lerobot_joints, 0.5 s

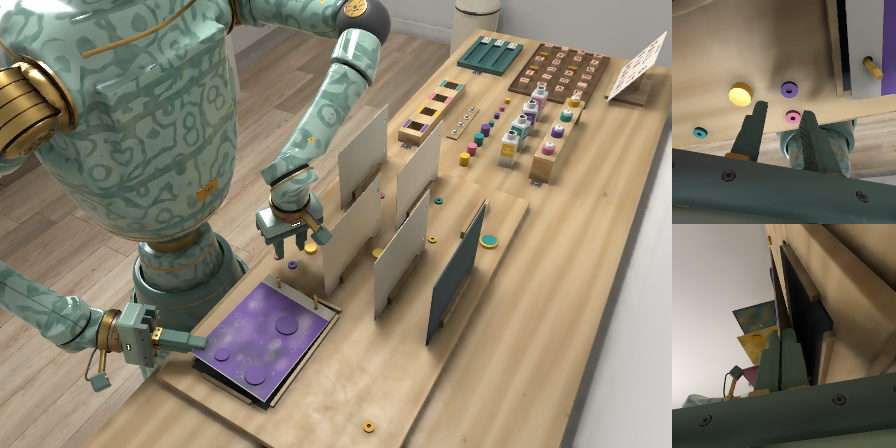R joints -39 23 8 123 125 -22 -7, 341 -259 58, 89 42 -17, -15 -8 -99, 0. L joints 102 1 -121 98 124 -76 82, 346 -6 61, -18 11 -98, -50 -87 0, 33. Torso joints 324. Base. Camera 820 -576 813, -39 61 -69, 86 52 -3
{"right_j1.pos": -38.5, "right_j2.pos": 22.6, "right_j3.pos": 7.7, "right_j4.pos": 122.7, "right_j5.pos": 125.1, "right_j6.pos": -22.2, "right_j7.pos": -6.6, "right_grip.pos": 0, "left_j1.pos": 101.9, "left_j2.pos": 0.6, "left_j3.pos": -120.7, "left_j4.pos": 97.8, "left_j5.pos": 124.2, "left_j6.pos": -76.5, "left_j7.pos": 81.7, "left_grip.pos": 30, "t1.pos": 324.2, "forward.pos": 0.0, "left.pos": 0.0, "turn_left.pos": 0.0}

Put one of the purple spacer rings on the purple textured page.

{"right_j1.pos": -38.5, "right_j2.pos": 23.2, "right_j3.pos": 7.4, "right_j4.pos": 122.9, "right_j5.pos": 124.4, "right_j6.pos": -21.2, "right_j7.pos": -6.4, "right_grip.pos": 28, "left_j1.pos": 101.8, "left_j2.pos": 0.6, "left_j3.pos": -120.6, "left_j4.pos": 97.5, "left_j5.pos": 124.4, "left_j6.pos": -76.7, "left_j7.pos": 81.2, "left_grip.pos": 30, "t1.pos": 324.3, "forward.pos": 0.0, "left.pos": 0.0, "turn_left.pos": 0.0}
